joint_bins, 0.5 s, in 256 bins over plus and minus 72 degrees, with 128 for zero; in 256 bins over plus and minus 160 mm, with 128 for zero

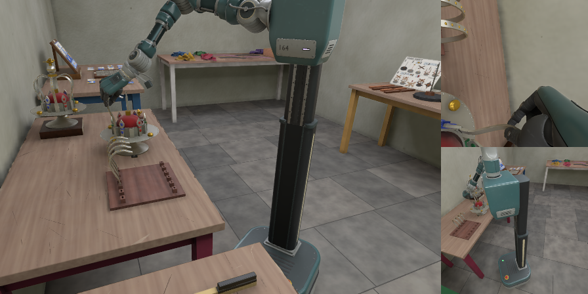R joints 19 104 -67 96 10 -24 66, 349 -669 971, -7 -57 -82, 100 -9 -3, 0, tips 16 39 125, 17 55 126, 7 45 63, -10 43 56, -22 42 51. Torso joints 817. Base. Camera 1093 364 1308, -77 -49 -40, -55 84 3

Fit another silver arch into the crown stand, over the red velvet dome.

128 127 128 127 127 128 128 0 128 128 128 128 128 128 128 128 128 128 128 128 128 128 128 128 128 128 128
